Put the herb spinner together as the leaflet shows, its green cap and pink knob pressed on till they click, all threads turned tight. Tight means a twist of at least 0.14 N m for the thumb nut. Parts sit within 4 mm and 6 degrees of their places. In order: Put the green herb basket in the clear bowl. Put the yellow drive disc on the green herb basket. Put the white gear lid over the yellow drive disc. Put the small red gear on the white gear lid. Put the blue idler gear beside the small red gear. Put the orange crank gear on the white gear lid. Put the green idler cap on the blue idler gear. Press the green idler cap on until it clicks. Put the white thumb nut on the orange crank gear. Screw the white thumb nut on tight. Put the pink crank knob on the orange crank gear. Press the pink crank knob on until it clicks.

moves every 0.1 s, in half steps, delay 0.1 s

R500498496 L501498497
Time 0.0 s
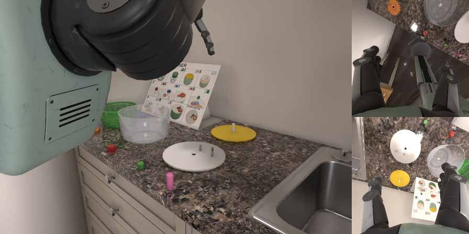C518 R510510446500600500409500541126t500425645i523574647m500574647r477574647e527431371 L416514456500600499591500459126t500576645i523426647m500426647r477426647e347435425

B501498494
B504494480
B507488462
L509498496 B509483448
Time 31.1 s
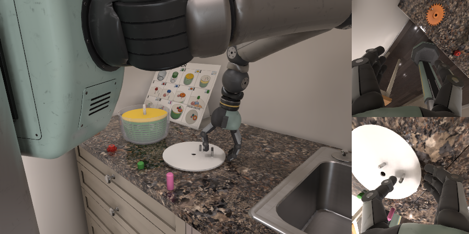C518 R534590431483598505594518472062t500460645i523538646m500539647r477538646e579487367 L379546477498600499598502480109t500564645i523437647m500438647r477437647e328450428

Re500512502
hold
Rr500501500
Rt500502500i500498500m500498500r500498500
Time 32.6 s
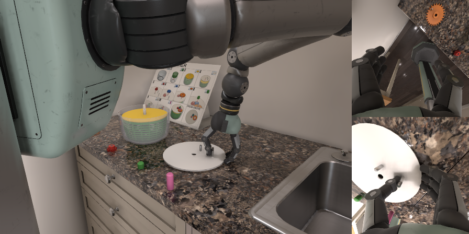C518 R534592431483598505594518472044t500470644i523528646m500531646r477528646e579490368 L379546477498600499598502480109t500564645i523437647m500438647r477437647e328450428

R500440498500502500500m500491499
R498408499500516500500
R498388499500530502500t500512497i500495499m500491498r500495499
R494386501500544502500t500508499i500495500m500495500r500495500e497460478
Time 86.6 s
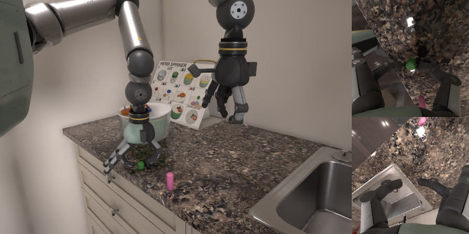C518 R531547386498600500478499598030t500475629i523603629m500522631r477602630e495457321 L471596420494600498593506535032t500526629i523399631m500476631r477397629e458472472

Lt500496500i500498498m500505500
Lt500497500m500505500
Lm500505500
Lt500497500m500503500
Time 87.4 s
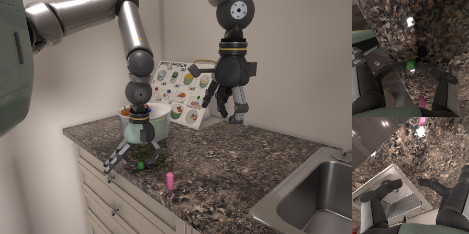C518 R531547386498600500478499598030t500475629i523603629m500522631r477602630e495457321 L471596420494600498593506535019t500520629i523400632m500484631r477397628e458472472

Lt500498499i500502502m500504499
L497492499r500502502
L497468504500498500500i500501501e481486511
L498442513500492500500r500498498e460470522
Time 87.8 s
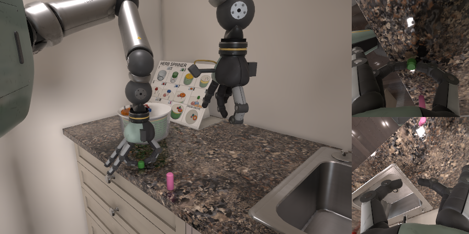C518 R531547386498600500478499598030t500475629i523603629m500522631r477602630e495457321 L470595420494600498593506536018t500521629i523403634m500486630r477406636e458472472

L499422539500474500500e426460541
L499410564502454499500e396460555
L496410575500442500500
L497414573500436500500
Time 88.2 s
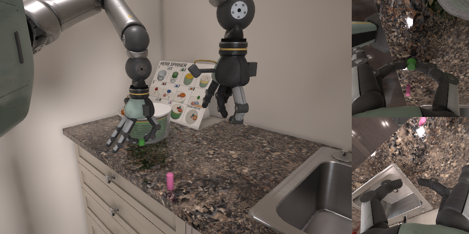C518 R531547386498600501478499598030t500475629i523603629m500522631r477602630e495457321 L471578431496600497582505557018t500521629i523403634m500486631r477408638e442464481

L498422567500434500500
L498426563501434502500
L500430557501434502500
L500432557501432502500e440482503
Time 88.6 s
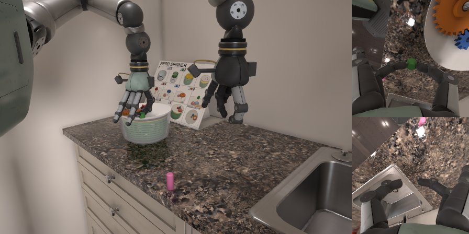C518 R531547386498600500478499598030t500475629i523603629m500522631r477602630e495457321 L471561446498600494545506589018t500521629i523403634m500486631r477409638e418464490

L500434557502432499500e444460490
L496434555502434499500e450450480
L497438552501434502500e458444473
L499444551500434500500e466442466
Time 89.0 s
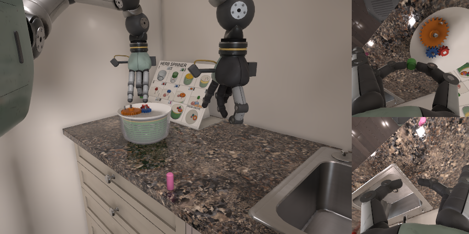C518 R531547386498600500478499598030t500475629i523603629m500522631r477602630e495457321 L471548458501600494496506600018t500521629i523403634m500486631r477409638e404458489

L499460548502434499500e474456473
L498478542502436499500e484486491
L499502535500434500500
L499526528500434500500
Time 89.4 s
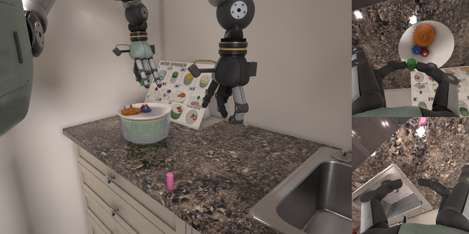C518 R531547386498600501478499598030t500475629i523603629m500522631r477602630e495457321 L471541469503600495448506585018t500521629i523403634m500486631r477409638e397450485

L498556517500440500500
L498578508500446500500
L498572501500460500500
L496552497502476499500
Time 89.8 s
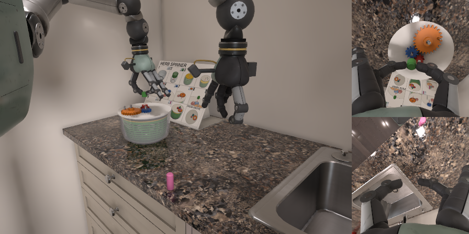C518 R531547386498600500478499598030t500475629i523603629m500522631r477602630e495457321 L471554473505600496417506555018t500521629i523403634m500486631r477409638e398458489

L498524496502490499500
hold
hold
hold
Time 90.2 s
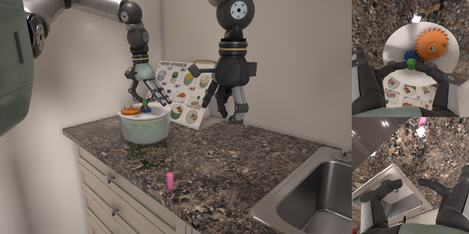C518 R531547386498600500478499598030t500475629i523603629m500522631r477602630e495457321 L471559473505600497413506549018t500521629i523403634m500486631r477409638e400462491

hold
L499500498
L499502498
L499504498
L498506496
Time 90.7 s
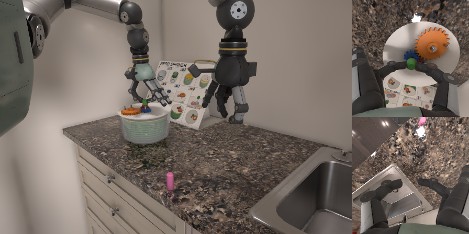C518 R531547386498600500478499598030t500475629i523603629m500522631r477602630e495457321 L471560473505600497413506549018t500521629i523403634m500486631r477409638e400462491

L498508496
L498508496
L499508498
L499506498
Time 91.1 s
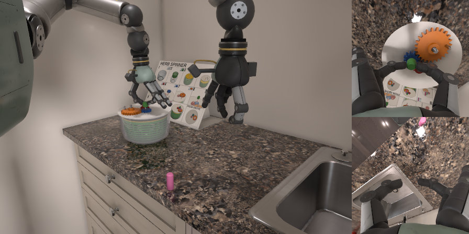C518 R531547386498600500478499598030t500475629i523603629m500522631r477602630e495457321 L471562473505600497413506549018t500521629i523403634m500486631r477409638e401463491

L496506497
L496504497
hold
hold
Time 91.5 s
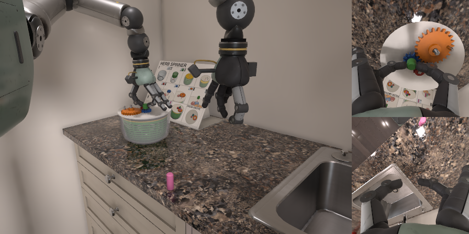C518 R531547386498600500478499598030t500475629i523603629m500522631r477602630e495457321 L471564473505600497413506549018t500521629i523403634m500486631r477409638e401463492

hold
Lt500492497m500512494
Lt500484491i500501501m500523484r500496497
Lt500477485i500503502m500532472r500498498
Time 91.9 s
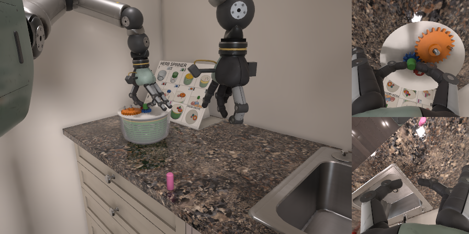C518 R531547386498600500478499598030t500475629i523603629m500522631r477602630e495457321 L471564473505600497413506549016t500520629i523403635m500487630r477409638e401463492

Lt500477484i500505503m500532471r500499500
Lt500476484i500505503m500534471r500501501
Li500507504
L498502496i500507504r500502501
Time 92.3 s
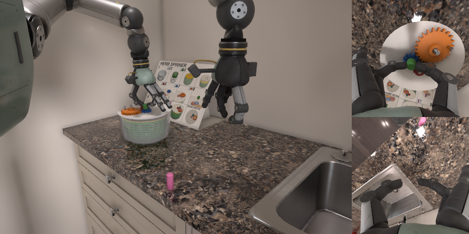C518 R531547386498600500478499598030t500475629i523603629m500522631r477602630e495457321 L471564473505600497413506549014t500518629i523409638m500486630r477409639e401463492

L498508496i500507504m500534470
L498512496t500478485i500507504m500533472
L498520496t500479486i500507503m500533473r500504502
L497526499
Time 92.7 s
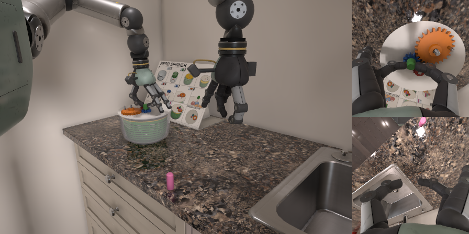C518 R531547386498600501478499598030t500475629i523603629m500522631r477602630e496457321 L472564473505600498413506549015t500518628i523418643m500486630r477412640e401463492

L497528499t500478485i500504502m500534473r500505503
L496524497t500477484m500534471r500505503
L496520497t500479487
L496520497
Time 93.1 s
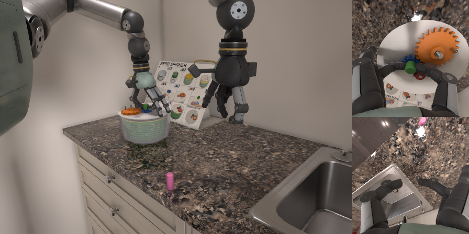C518 R531547386498600500478499598030t500475629i523603629m500522631r477602630e495457321 L472567473505600498413506549012t500516625i523422645m500486628r477417643e402465492

Lt500480490m500534475r500501500
L496516497
L496508497
L496502497r500503501
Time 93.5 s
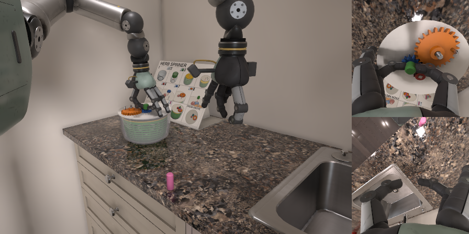C518 R531547386498600501478499598030t500475629i523603629m500522631r477602630e495457321 L472567473506600498413506549012t500516625i523423645m500487628r477418643e402465492

L496498497
L496496497t500479488m500534474r500504502
hold
hold
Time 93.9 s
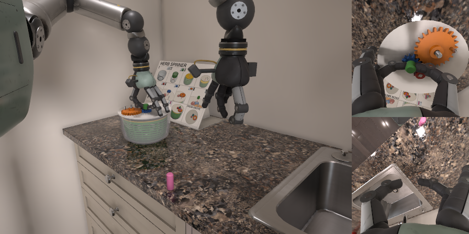C518 R531547386498600500478499598030t500475629i523603629m500522631r477602630e495457321 L472566473505600497413506549013t500517627i523423645m500487629r477421645e402465492

Lt500483490m500528480r500501500
Lt500494497m500511495r500500499
L499498498t500501500m500501500r500499500
Lm500501500r500499500
L496496497t500501500m500501500
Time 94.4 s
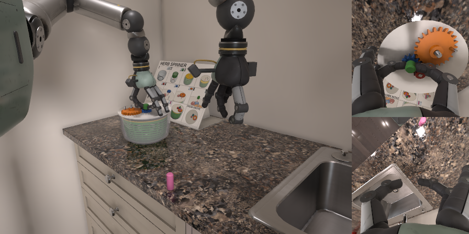C518 R531547386498600500478499598030t500475629i523603629m500522631r477602630e495457321 L472566473505600497413506549015t500518627i523423645m500486630r477422645e402464492

L496496497m500501499
L496496497t500502499m500499499
L496490497t500507500i500492496m500493499r500492496
L498474496t500508501i500486492m500491499r500486492
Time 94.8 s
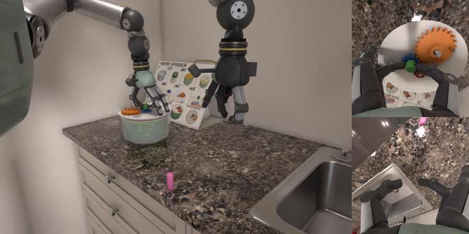C518 R531547386498600500478499598030t500475629i523603629m500522631r477602630e495457321 L472566473505600497413506549018t500520627i523423645m500484630r477421645e401464492

L498460496501500502500t500506501i500483490m500493500r500485491
L498460496503500505500t500501502i500487491m500497501r500487491
L497472495506500511500t500499501i500489492m500500501r500489492
L497486495i500492494r500492494
